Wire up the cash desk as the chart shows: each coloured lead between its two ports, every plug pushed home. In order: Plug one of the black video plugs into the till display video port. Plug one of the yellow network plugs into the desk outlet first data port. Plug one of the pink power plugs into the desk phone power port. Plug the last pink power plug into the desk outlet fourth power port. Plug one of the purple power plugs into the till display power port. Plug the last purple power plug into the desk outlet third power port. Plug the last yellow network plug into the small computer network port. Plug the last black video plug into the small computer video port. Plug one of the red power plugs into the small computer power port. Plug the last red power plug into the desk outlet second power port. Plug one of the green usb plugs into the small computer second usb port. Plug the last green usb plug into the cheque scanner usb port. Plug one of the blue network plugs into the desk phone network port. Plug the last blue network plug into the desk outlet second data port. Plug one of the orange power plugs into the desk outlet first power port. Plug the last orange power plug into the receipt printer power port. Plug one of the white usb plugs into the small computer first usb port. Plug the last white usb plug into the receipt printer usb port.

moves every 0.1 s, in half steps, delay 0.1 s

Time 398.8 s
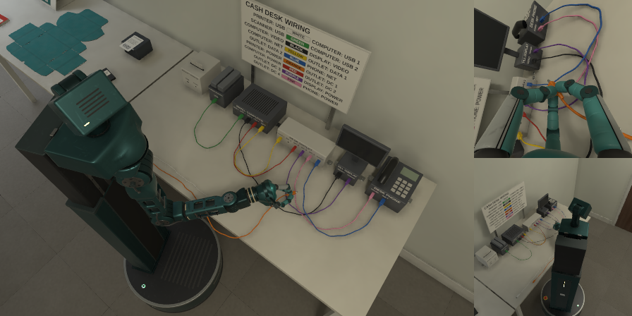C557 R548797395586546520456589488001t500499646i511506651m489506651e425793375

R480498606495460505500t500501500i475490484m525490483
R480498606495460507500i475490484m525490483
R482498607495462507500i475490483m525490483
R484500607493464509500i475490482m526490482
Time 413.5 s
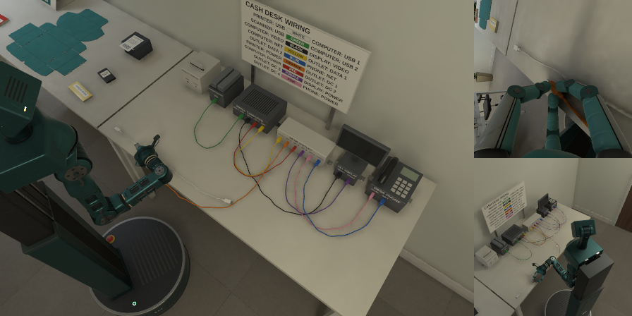C557 R386815457452567557543575449010t500488652i512507652m487507651e367793377

Rt500510494i480488487m519489488
Rt500508495i476486482m523487484
Ri476486483
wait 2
R500498500
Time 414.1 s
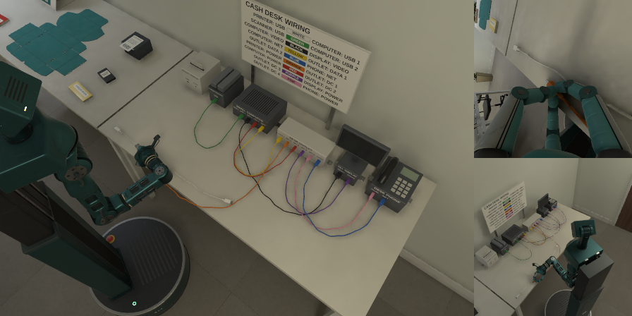C557 R387815457453567558543575449001t500498646i511506652m488507651e367793377

R500490500
R498476502
R498460502
R500444500500502500500
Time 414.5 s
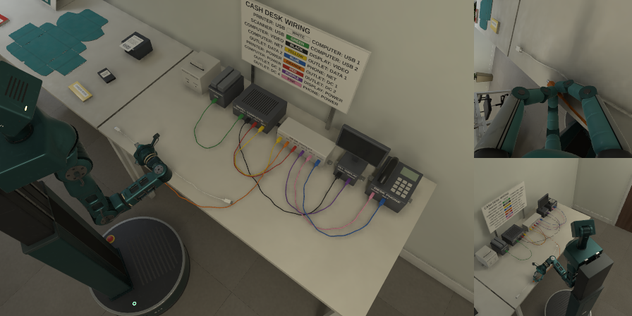C557 R386812457453567557543574448001t500500646i511506652m488507651e367793377

R503436504500506500500
R513442524500518500500
R524454545500528500500
R533472561502534500500
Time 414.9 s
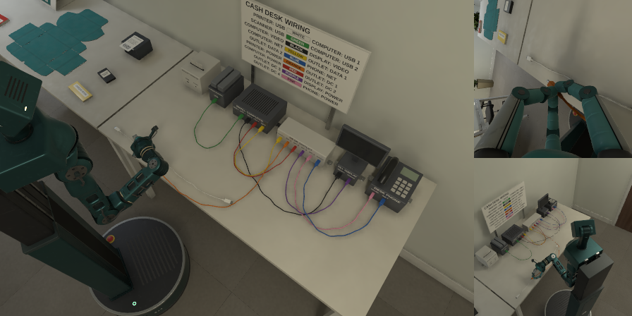C557 R388801459456567560540574446001t500500646i511506652m488507651e368793378

R538486567502536500500
R539496570502538500500
R539500572500538500500
R539502572500538500500
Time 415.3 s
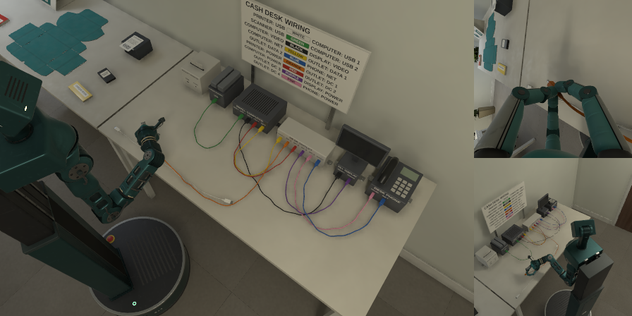C557 R395797473472567569525574438001t500500646i511506652m488507651e371793379

R539502572500538500500
R539506572502538498500
R538512567502534498500
R528526550500522498500
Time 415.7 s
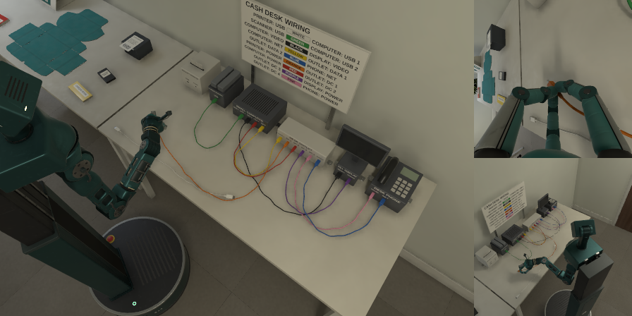C557 R404798488491567574507574433001t500500646i511506652m488507651e374793383

R518538531500510500500
R508530513500504500500
hold
hold
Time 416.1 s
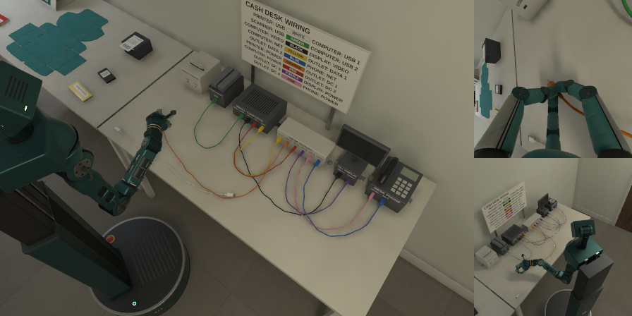C557 R409803496499567574500574433001t500500646i511506652m488507651e376793386

R500502498
hold
hold
R502500498 B500500501
B501500503
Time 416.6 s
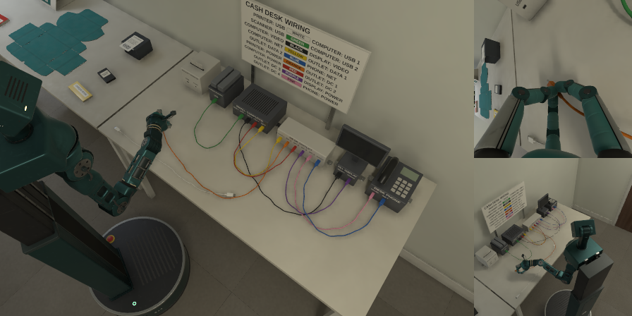C557 R409804496499567574500574433001t500500646i511506652m488507651e376793386

R502500496500502500500 B502500506
R502500496 B502500509
R505500495500502500500 B502500511
R507500491500502500500 B503500512
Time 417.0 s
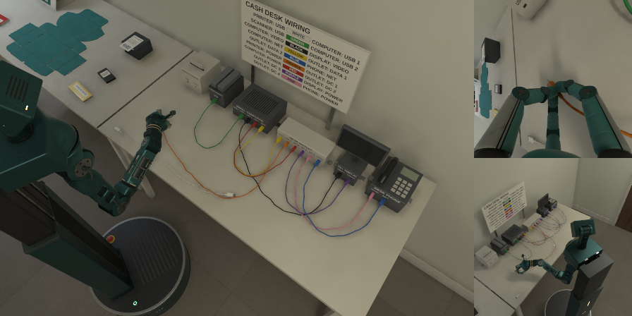C557 R408804496499567574501574433001t500500646i511506652m488507651e376793386

R509500489500504500500 B504500514
R514500488500506500500 B504500517
R516500486500506500500 B504500519
R518500484500506500500 B505500520
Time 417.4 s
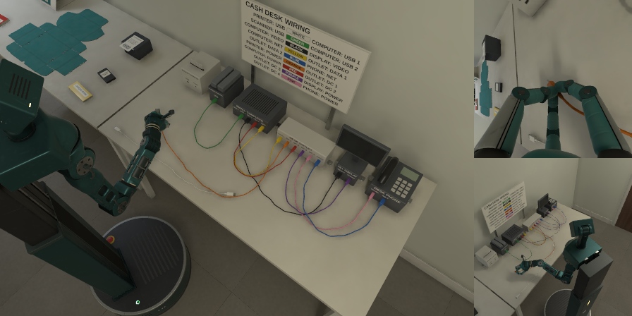C557 R406804497498567574502574433001t500500646i511506652m488507651e376793386

R520500482500506500500 B505500521
R523500481500508500500 B505500522
R527500479500508500500 B505500523
R527498479500510498500 B506500524
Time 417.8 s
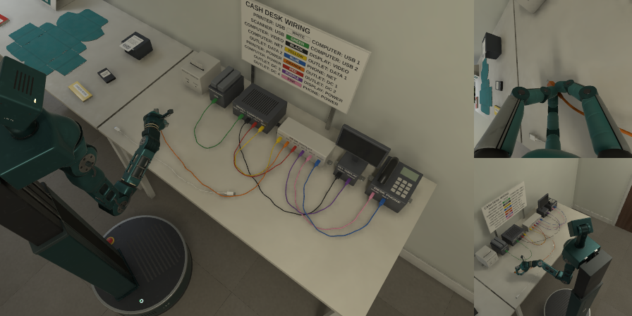C557 R405804497497567574502574433001t500500646i511506652m488507651e376793386

R529500478500510498500 B506500524
R529500478500510500500 B506500524
R531500478500510500500 B506500525
R529500478500510500500 B506500525
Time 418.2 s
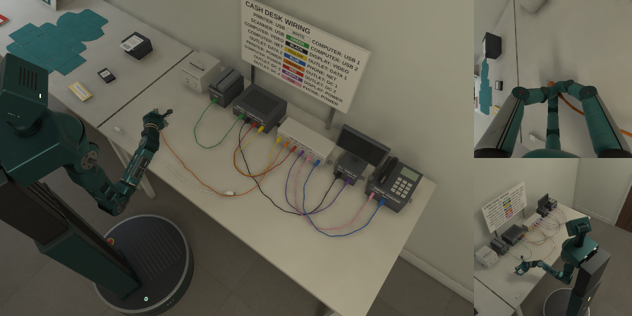C557 R404804497497567574503574433001t500500646i511506652m488507651e375793386

R531500476500510500500 B506500524
R531500476500510500500 B506500523
R531500478500510500500 B506500523
R531500480498508500500 B505500521
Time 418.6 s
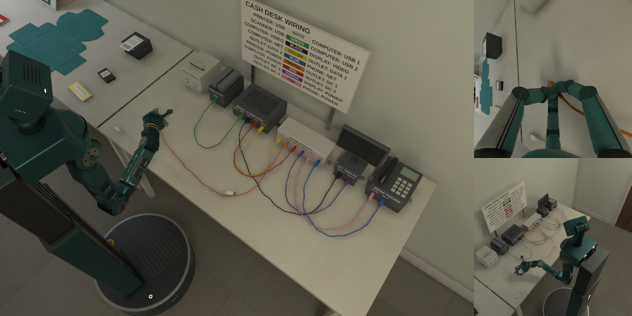C557 R404803497497567574503575433001t500500646i511506652m488507651e375793387

R529500479498508500500 B505500520
R529500479500510500500 B505500518
R527500481500510500500 B505500517
R526500485500508500500 B504500515
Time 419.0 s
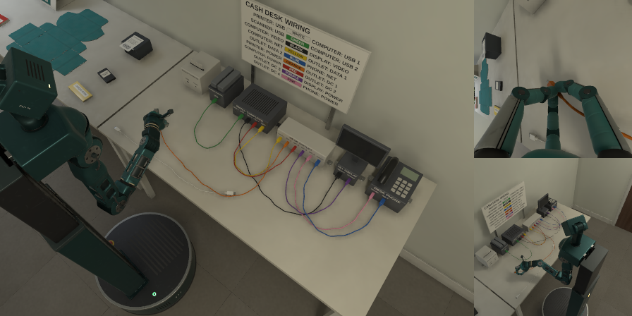C557 R405803497497567574503574433001t500500646i511506652m488507651e374793387

R524502485500506500500 B503500514
R520500486500506500500 B502500511
R518500488500506498500 B502500509
R517500490 B502500506
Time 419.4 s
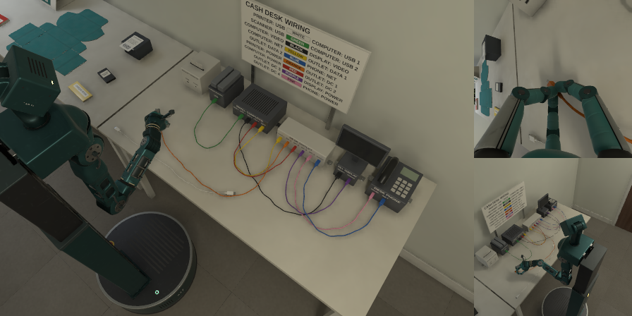C557 R406804497498567574502574433001t500500646i511506652m488507651e374793388

R515500494500504500500 B501500504
R511500495
R509500495500502500500
R506500497500502500500
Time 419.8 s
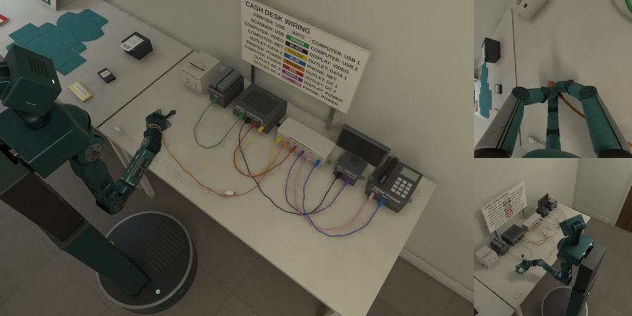C557 R408804496499567574501574433001t500500646i511506652m488507651e373793388

R504500499
hold
hold
hold
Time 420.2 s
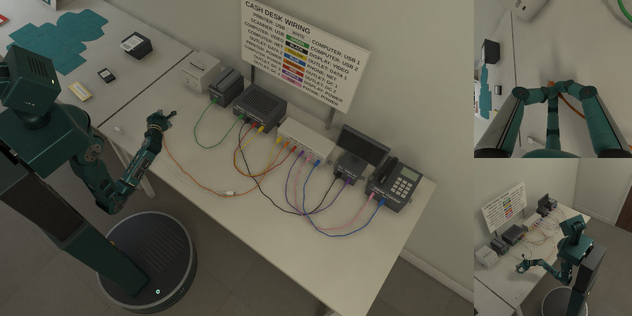C557 R409804495500567574500574433001t500500646i511506652m488507651e373793388

R505480509502500500500
R511462522504502499500
R519466539514508498500
R526484552525514497500
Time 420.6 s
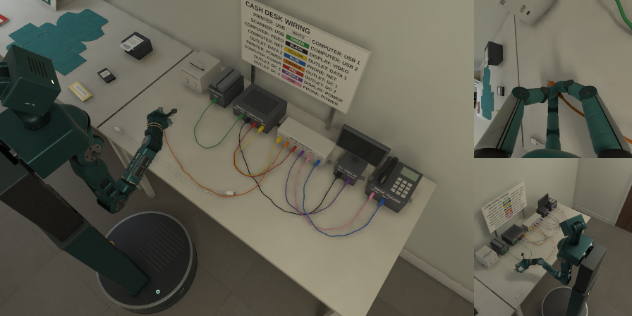C557 R411800497500566575500575434001t500500646i511506652m488507651e375793390

R531496558527520497500
R532498563524524499500
R534500565520528501500
R534502565516530500500
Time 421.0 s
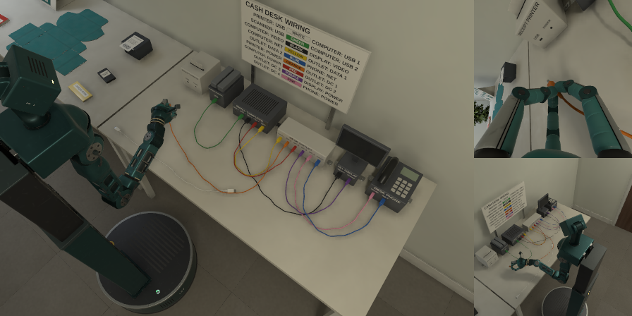C557 R416797508510554584495584447001t500500646i511506652m488507651e378793395

R524504547508524501500
R513504528502514502500
R508496517502510500500
R508492515502510500500
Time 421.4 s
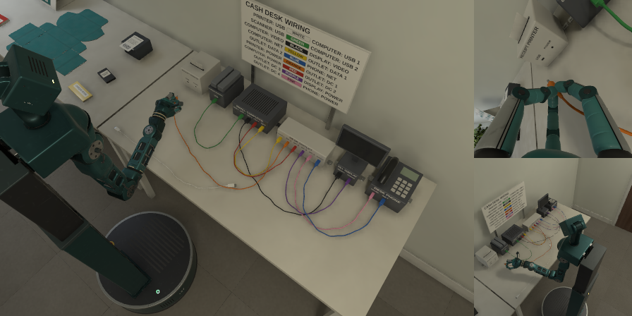C557 R422798520525546585485589456001t500500646i511506652m488507651e381793402

R508500515500510500500
R508506517498508502500
R508504519498508502500
R513500524496514503500
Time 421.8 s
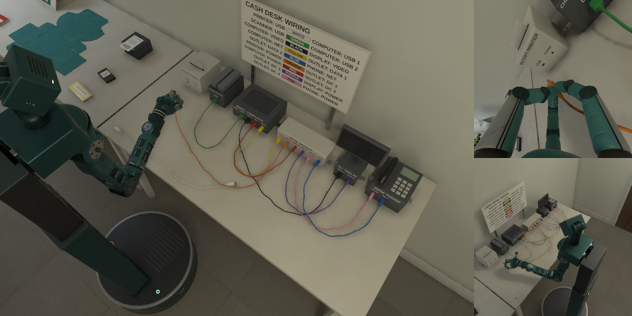C557 R424797523530546584482589458001t500500646i511506652m488507651e382792406

R521500539491522505500
R526506552487526508500
R528512552483528510500
R526516546477526509500
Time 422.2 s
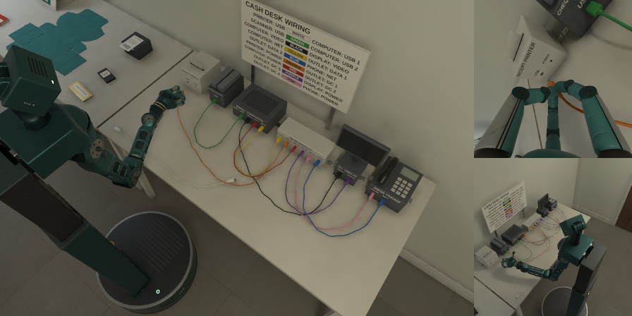C557 R428798530539550578474587457001t500500645i511506652m488507651e384790416

R523518537474522511500
R522520533479516509500
R522526531487508504500
R521524527
